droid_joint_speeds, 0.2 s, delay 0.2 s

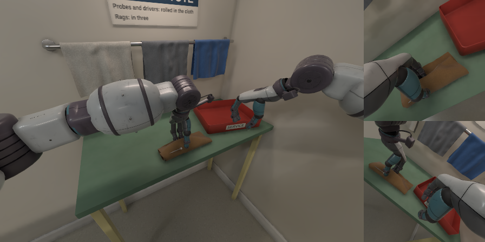R joints 112 89 -66 124 85 -58 16, 640 -402 134, 8 3 -100, 93 36 8, 36, tips 21 30 153, 30 86 154, 6 86 155. L joints 122 13 -84 99 66 -98 94, 693 -163 37, -29 -6 -95, -94 -19 30, 34, tips 21 -32 153, 30 -85 154, 6 -87 154. Torso joints 269. Base. Head -17 33. Camera 266 -26 438, 80 -25 -54, -29 -96 0

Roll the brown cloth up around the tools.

[0.00, 0.00, 0.00, 0.00, 0.00, 0.00, 0.00, 0.70, 0.000, 0.000, 0.000, 0.000, 0.000, 0.000, 0.000, 0.000, 0.000, 0.02, 0.00, -0.02, 0.07, -0.10, 0.01, 0.06, 0.57, 0.000, 0.000, 0.000, 0.000, 0.000, 0.000, 0.000, 0.000, 0.000, 0.000, 0.000, 0.000, 0.00, 0.00, 0.00]
